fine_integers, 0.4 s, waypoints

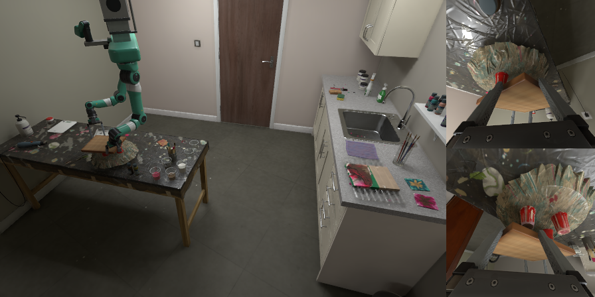R 347 7 181, -6 57 -82, -99 -10 0, 79. L 231 257 182, 26 -50 -83, 89 45 1, 79. Base. Camera -65 1884 1225, -26 -77 -58, -94 33 -1
34665,750,18129,-19799,17816,6209,7886,23130,25679,18223,13588,22128,-4129,7943,0,0,0

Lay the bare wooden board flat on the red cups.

34173,-336,17785,-21733,15730,7049,7548,18605,20315,17814,11049,23000,-3660,7700,-2,-11,1
